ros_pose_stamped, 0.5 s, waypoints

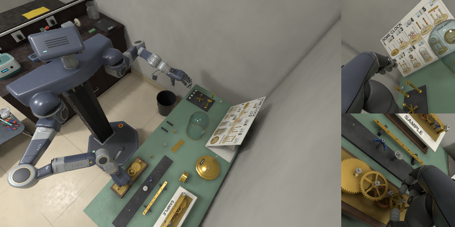R 507 -212 48, 0 -6 -100, 100 -1 0, 16, tips 17 25 107, 17 67 108, 6 44 65, -10 41 58, -22 41 53. L 439 418 258, 35 20 -91, -89 -21 -39, 96, tips 15 12 123, 21 -106 124, 4 -106 125, -13 -107 122, -28 -104 102. Base. Camera 780 -259 1108, -27 46 -85, 80 59 7
right_pose: {position: {x: 0.5073, y: -0.2119, z: 0.0480}, orientation: {x: 0.709, y: 0.704, z: -0.022, w: 0.022}}
right_gripper: {position: 0.0160}
right_thumb: {thumb_x: 0.0175, thumb_y: 0.0249, thumb_z: 0.1068}
right_index: {index_x: 0.0175, index_y: 0.0675, index_z: 0.1078}
right_middle: {middle_x: 0.0064, middle_y: 0.0443, middle_z: 0.0651}
right_ring: {ring_x: -0.0104, ring_y: 0.0414, ring_z: 0.0581}
right_little: {little_x: -0.0217, little_y: 0.0409, little_z: 0.0527}
left_pose: {position: {x: 0.4386, y: 0.4184, z: 0.2576}, orientation: {x: -0.775, y: 0.596, z: -0.080, w: 0.192}}
left_gripper: {position: 0.0960}
left_thumb: {thumb_x: 0.0150, thumb_y: 0.0120, thumb_z: 0.1231}
left_index: {index_x: 0.0211, index_y: -0.1057, index_z: 0.1242}
left_middle: {middle_x: 0.0040, middle_y: -0.1062, middle_z: 0.1253}
left_ring: {ring_x: -0.0125, ring_y: -0.1069, ring_z: 0.1215}
left_little: {little_x: -0.0281, little_y: -0.1044, little_z: 0.1022}
base: {forward: 0.0000, left: 0.0000, turn_left: 0.000}

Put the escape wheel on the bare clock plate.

right_pose: {position: {x: 0.5073, y: -0.2118, z: 0.0481}, orientation: {x: 0.709, y: 0.704, z: -0.022, w: 0.022}}
right_gripper: {position: 0.0261}
right_thumb: {thumb_x: 0.0165, thumb_y: 0.0184, thumb_z: 0.1068}
right_index: {index_x: 0.0165, index_y: 0.0755, index_z: 0.1078}
right_middle: {middle_x: 0.0063, middle_y: 0.0434, middle_z: 0.0729}
right_ring: {ring_x: -0.0094, ring_y: 0.0394, ring_z: 0.0625}
right_little: {little_x: -0.0210, little_y: 0.0388, little_z: 0.0575}
left_pose: {position: {x: 0.4384, y: 0.4183, z: 0.2575}, orientation: {x: -0.775, y: 0.596, z: -0.080, w: 0.192}}
base: {forward: -0.0001, left: 0.0001, turn_left: 0.000}
